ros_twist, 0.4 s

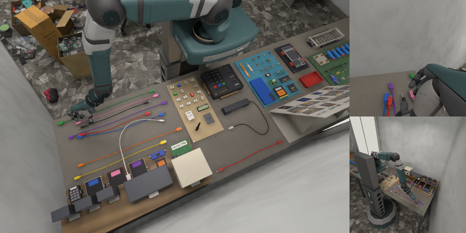R 81 -624 864, 44 -34 -83, -60 -80 1, 20, tips 17 22 106, 17 72 107, 7 43 74. Base. Camera 520 -355 1690, -33 18 -93, 40 92 3

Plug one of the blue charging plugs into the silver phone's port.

twist: {linear: {x: 0.092, y: -0.085, z: -0.091}, angular: {x: -0.21, y: -0.30, z: -0.08}}
gripper: {position: 0.021}
thumb: {thumb_x: 0.000, thumb_y: 0.000, thumb_z: 0.000}
index: {index_x: 0.000, index_y: 0.000, index_z: 0.000}
middle: {middle_x: 0.000, middle_y: 0.000, middle_z: 0.000}
cmd_vel: {linear: {x: 0.000, y: 0.000}, angular: {z: 0.000}}
